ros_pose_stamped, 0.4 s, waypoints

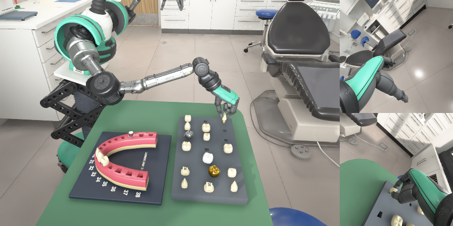R 698 -387 61, -1 -1 -100, 100 2 -1, 1, tips 14 35 124, 16 57 125, 6 44 68, -10 40 60, -20 40 55. L 408 435 278, 0 0 -100, -100 0 0, 96, tips 15 12 123, 21 -106 124, 4 -106 125, -13 -107 122, -28 -104 102. Base. Camera 584 -1186 584, -10 83 -55, 99 11 -1
right_pose: {position: {x: 0.6978, y: -0.3868, z: 0.0615}, orientation: {x: 0.698, y: 0.716, z: -0.006, w: 0.002}}
right_gripper: {position: 0.0008}
right_thumb: {thumb_x: 0.0143, thumb_y: 0.0348, thumb_z: 0.1244}
right_index: {index_x: 0.0159, index_y: 0.0575, index_z: 0.1253}
right_middle: {middle_x: 0.0062, middle_y: 0.0438, middle_z: 0.0685}
right_ring: {ring_x: -0.0096, ring_y: 0.0404, ring_z: 0.0604}
right_little: {little_x: -0.0205, little_y: 0.0395, little_z: 0.0550}
left_pose: {position: {x: 0.4083, y: 0.4347, z: 0.2784}, orientation: {x: -0.707, y: 0.707, z: -0.002, w: 0.000}}
left_gripper: {position: 0.0960}
left_thumb: {thumb_x: 0.0150, thumb_y: 0.0120, thumb_z: 0.1231}
left_index: {index_x: 0.0211, index_y: -0.1057, index_z: 0.1242}
left_middle: {middle_x: 0.0040, middle_y: -0.1062, middle_z: 0.1253}
left_ring: {ring_x: -0.0125, ring_y: -0.1069, ring_z: 0.1215}
left_little: {little_x: -0.0281, little_y: -0.1044, little_z: 0.1022}
base: {forward: 0.0000, left: 0.0000, turn_left: 0.000}

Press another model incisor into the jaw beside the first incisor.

right_pose: {position: {x: 0.6691, y: -0.4001, z: 0.1315}, orientation: {x: 0.697, y: 0.717, z: -0.004, w: 0.002}}
right_gripper: {position: 0.0000}
right_thumb: {thumb_x: 0.0173, thumb_y: 0.0498, thumb_z: 0.1192}
right_index: {index_x: 0.0180, index_y: 0.0453, index_z: 0.1202}
right_middle: {middle_x: 0.0063, middle_y: 0.0439, middle_z: 0.0636}
right_ring: {ring_x: -0.0095, ring_y: 0.0414, ring_z: 0.0567}
right_little: {little_x: -0.0209, little_y: 0.0403, little_z: 0.0518}
left_pose: {position: {x: 0.4082, y: 0.4347, z: 0.2791}, orientation: {x: -0.707, y: 0.707, z: 0.000, w: -0.001}}
base: {forward: -0.0002, left: 0.0002, turn_left: 0.000}
